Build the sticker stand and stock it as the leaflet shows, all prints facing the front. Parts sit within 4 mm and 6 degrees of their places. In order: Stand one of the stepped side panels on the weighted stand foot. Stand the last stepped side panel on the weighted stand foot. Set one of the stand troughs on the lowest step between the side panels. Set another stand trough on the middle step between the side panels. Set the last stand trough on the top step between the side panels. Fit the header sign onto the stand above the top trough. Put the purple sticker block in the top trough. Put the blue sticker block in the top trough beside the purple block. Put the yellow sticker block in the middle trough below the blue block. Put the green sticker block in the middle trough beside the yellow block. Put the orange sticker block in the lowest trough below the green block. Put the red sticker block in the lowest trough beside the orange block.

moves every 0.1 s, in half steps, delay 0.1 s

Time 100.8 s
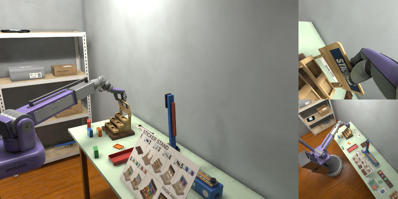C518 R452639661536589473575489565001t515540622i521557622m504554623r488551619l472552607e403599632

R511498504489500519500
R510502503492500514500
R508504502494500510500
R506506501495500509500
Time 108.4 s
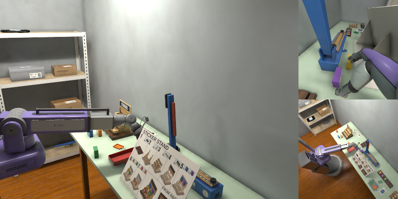C518 R510672544548586518536500407093t515493623i523601620m506601624r491533585l481536583e449628553

Ri501500500m500501499r500498497l502499494
R500502500t500503499i500496501m500496499
R504508500t500507500i500493502m500493500r500499498l501499496
R506510501t500510500i500491503m500490500
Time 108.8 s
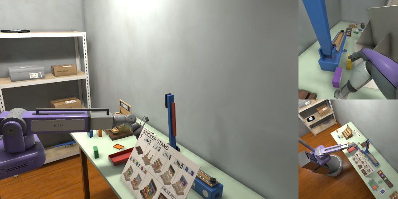C518 R510672544548586518536500407093t515491622i524603619m506604623r491532579l481533572e449629553

R507512500t500511500i500493502m500489500
R507512500t499510500i500494502m500490500
R509512501t499504500m500495500
R508512502t500503500i500495501m500496500
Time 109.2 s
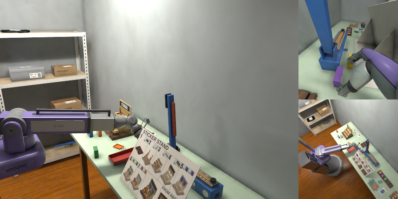C518 R512675544548586518536500407072t515505622i524592622m506590623r491531578l481532571e451632553

R506512501t500502500m500498500
R506512501
R506512501t500503500i500498500m500497500r500500499
R508514502t500511499i499494500m500493499r500499496l502500497
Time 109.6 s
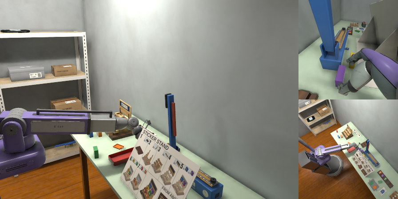C518 R514678545548586518536500407066t515507622i524588623m506588623r491531578l481532571e452633553

R508514502t500500499i500499500m500501500r500500499l501500500
R508512502t500497500i500502500m500503500r500500501
R506510501
R506512501
